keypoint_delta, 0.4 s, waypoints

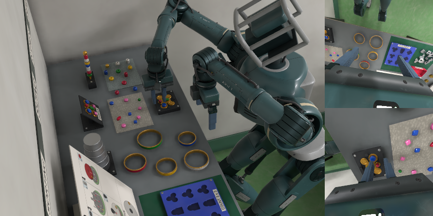R -86 1178 1347, 0 100 0, -96 0 -27, 28. L 75 997 1063, 0 100 0, 26 0 -97, 110. Base. Camera 1227, -4 67 74, 100 6 0

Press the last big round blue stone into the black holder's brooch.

R348506529501500501501501499 L500500500 B500500500
